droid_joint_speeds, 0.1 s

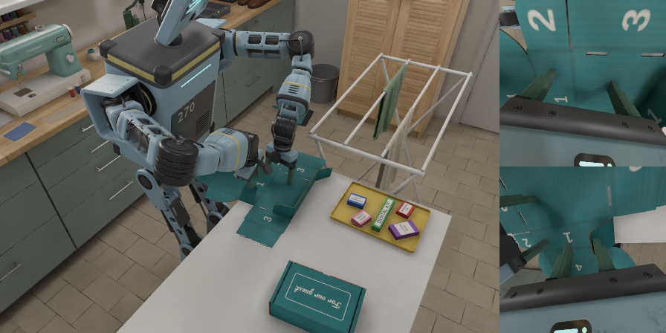R joints 109 28 -117 119 -97 52 92, 348 -53 73, -1 25 -97, -2 -97 -25, 36. L joints 108 20 -126 105 -89 47 158, 389 62 16, -4 -17 -98, 98 -22 0, 91. Torso joints 497. Base. Camera 840 -917 998, -38 65 -66, 88 48 -4

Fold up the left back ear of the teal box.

[-0.26, -0.05, -0.02, -0.16, -0.17, -0.22, -0.04, 0.67, -0.01, -0.01, 0.00, -0.01, 0.01, 0.00, 0.00, 0.18, 0.001, 0.000, 0.000, 0.00]
